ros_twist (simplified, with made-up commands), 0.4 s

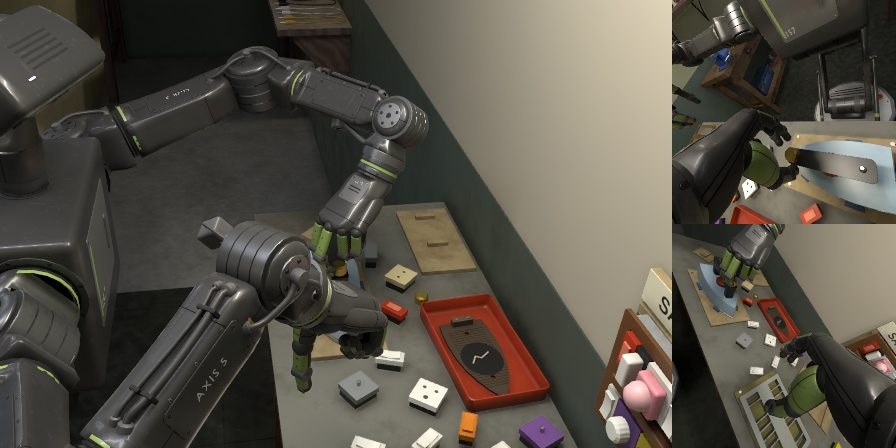R 379 -276 212, 0 0 -100, 82 57 0, 68, tips 15 5 125, 24 88 126, 6 88 126, -10 40 66, -21 39 59. L 438 17 137, 0 1 -100, 80 60 1, 36, tips 15 -21 124, 24 -73 126, 6 -72 125, -10 -41 61, -22 -39 57. Base. Camera 271 -856 782, 15 82 -55, 99 -16 3

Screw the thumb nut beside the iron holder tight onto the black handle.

right_twist: {linear: {x: -0.001, y: 0.000, z: 0.000}, angular: {x: 0.00, y: 0.00, z: 0.00}}
right_gripper: {position: 0.068}
right_thumb: {thumb_x: 0.000, thumb_y: 0.000, thumb_z: 0.000}
right_index: {index_x: 0.000, index_y: 0.000, index_z: 0.000}
right_middle: {middle_x: 0.000, middle_y: 0.000, middle_z: 0.000}
right_ring: {ring_x: 0.000, ring_y: 0.000, ring_z: 0.000}
right_little: {little_x: 0.000, little_y: 0.000, little_z: 0.000}
left_twist: {linear: {x: 0.000, y: 0.000, z: 0.001}, angular: {x: -0.01, y: -0.02, z: 1.86}}
left_gripper: {position: 0.037}
left_thumb: {thumb_x: 0.000, thumb_y: 0.000, thumb_z: 0.000}
left_index: {index_x: 0.000, index_y: 0.000, index_z: 0.000}
left_middle: {middle_x: 0.000, middle_y: 0.000, middle_z: 0.000}
left_ring: {ring_x: 0.001, ring_y: 0.004, ring_z: 0.010}
left_little: {little_x: 0.000, little_y: 0.000, little_z: 0.000}
cmd_vel: {linear: {x: 0.000, y: 0.000}, angular: {z: 0.000}}
